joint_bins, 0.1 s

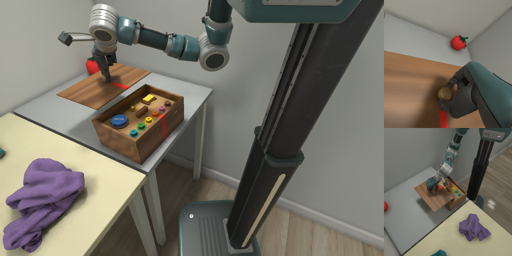R joints -2 17 -3 114 -17 -95 63, 436 -304 193, 0 0 -100, 49 -87 0, 12, tips 15 27 124, 15 63 126, 7 45 63, -10 42 56, -22 42 51. Torso joints 902. Base. Camera 190 375 550, -8 -74 -67, -100 8 3

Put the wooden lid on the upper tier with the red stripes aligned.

120 125 125 137 123 125 130 0 128 128 128 128 128 128 128 128 128 128 128 128 128 128 128 128 128 128 128
